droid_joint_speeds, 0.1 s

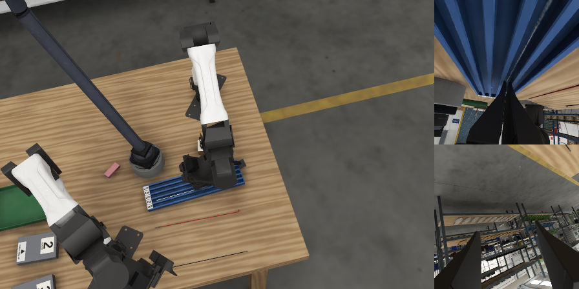R joints -24 -50 134 51 71 -6, 255 -330 159, 74 3 -68, 11 98 16, 75. L joints 57 16 113 47 49 -83, 179 -23 21, -51 -41 -76, 62 -78 0, 3. Camera 502 -430 1097, -26 44 -86, 92 40 -7

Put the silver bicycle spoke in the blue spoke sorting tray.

[0.00, 0.00, 0.00, 0.00, 0.00, 0.00, 0.00, 0.00, 0.00, 0.00, 0.00, 0.00, 0.00, 0.96]
